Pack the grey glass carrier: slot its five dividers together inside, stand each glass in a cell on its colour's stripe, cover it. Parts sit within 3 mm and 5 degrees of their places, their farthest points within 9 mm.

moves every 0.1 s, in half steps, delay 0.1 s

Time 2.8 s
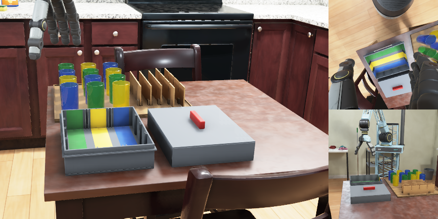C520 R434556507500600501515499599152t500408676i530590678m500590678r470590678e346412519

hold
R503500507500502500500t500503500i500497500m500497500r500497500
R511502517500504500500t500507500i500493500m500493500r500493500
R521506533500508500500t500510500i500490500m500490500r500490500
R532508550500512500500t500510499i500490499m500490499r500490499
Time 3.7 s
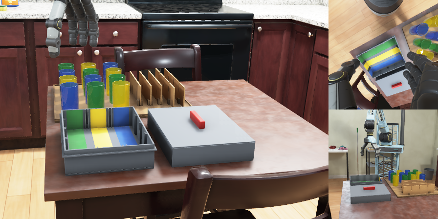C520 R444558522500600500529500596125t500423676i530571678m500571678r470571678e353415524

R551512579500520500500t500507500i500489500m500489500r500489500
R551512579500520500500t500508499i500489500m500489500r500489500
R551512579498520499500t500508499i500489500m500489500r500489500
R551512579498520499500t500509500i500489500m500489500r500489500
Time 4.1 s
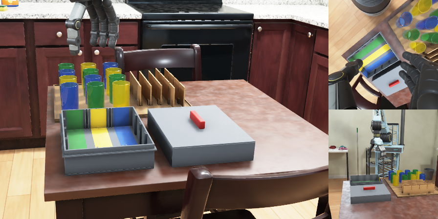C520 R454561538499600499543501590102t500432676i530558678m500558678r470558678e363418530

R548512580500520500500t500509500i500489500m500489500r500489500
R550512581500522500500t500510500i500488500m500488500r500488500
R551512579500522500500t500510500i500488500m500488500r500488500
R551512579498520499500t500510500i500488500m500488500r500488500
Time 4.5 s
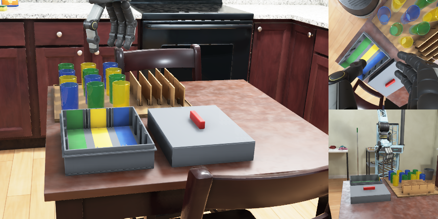C520 R464564554498600498556503583079t500442676i530544678m500544678r470544678e373424538

R549512578500520500500t500510500i500488500m500488500r500488500
R549512578500520500500t500511500i500489500m500489500r500489500
R551512579500522500500t500512500i500489500m500489500r500489500
R550512581498522499500t500512500i500489500m500489500r500489500
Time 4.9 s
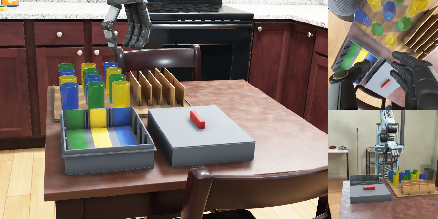C520 R474566570497600498568504574053t500454676i530530678m500530678r470530678e382430547

R550512581498520499500t500512500i500488500m500488500r500488500
R549512578500520500500t500512500i500495500m500495500r500495500
R549512578500520500500t500512500i500495500m500495500r500495500
R549512578500520500500t500512500i500496500m500496500r500496500
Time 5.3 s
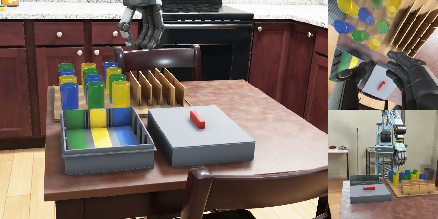C520 R484569587496600497578505562028t500468676i530519678m500519678r470519678e391438557

R551512579500522500500t500512500
R551512579500522500500t500503499
R552514578500520500500t500508497i500495498m500495498r500495498
R549514578500520500500t500503500i500500499m500500499r500500499
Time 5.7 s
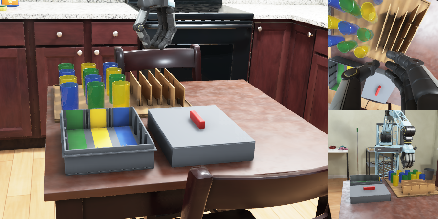C520 R494571603495600497586506550014t500478676i530515678m500515678r470515678e399450568

R549514578500522500500t500501500i500499500m500499500r500499500
R549514578500522500500t500504499i500498500m500498500r500498500
R550522576500520500500t500500501i500501501m500501501r500501501
R548530573500520500500t500501500i500501500m500501500r500501500
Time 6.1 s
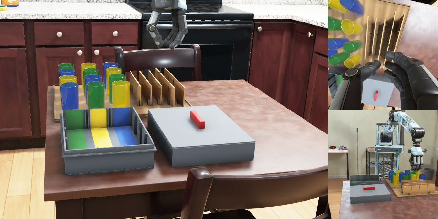C520 R504574619493600498593507536008t500482675i530513677m500513677r470513677e406464579

R541544565500516500500t500500501i500503501m500503501r500503501
R532552553501512498500
R522562532499508497500i500501500m500501500r500501500
R510566514
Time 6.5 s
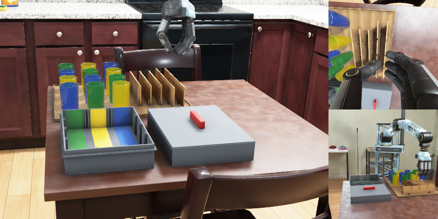C520 R512583632493600498596507526010t500482676i530515678m500515678r470515678e412485589

R503560502
R501544498
R501524498
hold
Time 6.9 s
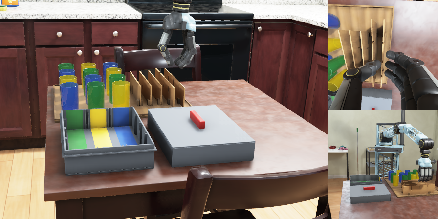C520 R513594633493600498596507525010t500482676i530515678m500515678r470515678e414494592

hold
hold
hold
R497516501
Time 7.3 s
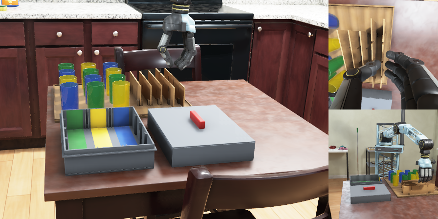C520 R513595633494600498596507525010t500482676i530515678m500515678r470515678e414494592

R494534501502500501500
R493548503
R494546501
R494540501
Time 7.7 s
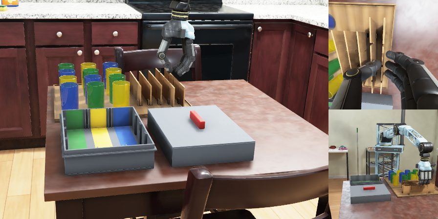C520 R512602633493600499596507525010t500482676i530515678m500515678r470515678e414496592

R497532501
R500518500
hold
hold
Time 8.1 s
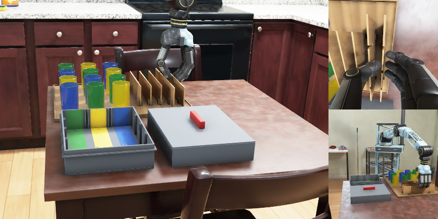C520 R511607633493600499596507525010t500482676i530515678m500515678r470515678e415500592

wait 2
Rt500503500i500497500m500497500r500497500
Rt500505500i500496500m500496500r500496500
Ri500496500m500496500r500496500
Rt500505500i500495500m500495500r500495500
Rt500502500i500495500m500495500r500495500
